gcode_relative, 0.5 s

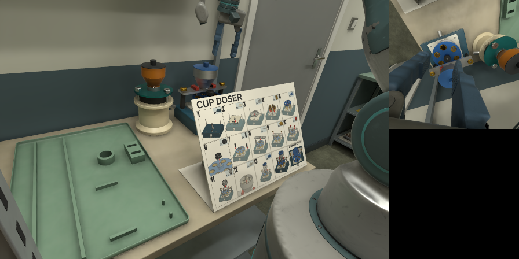R 663 -158 325, 14 4 -99, 57 81 12, 50. Base. Camera 4 380 483, 70 -50 -50, -54 -84 8

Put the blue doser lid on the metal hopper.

M2
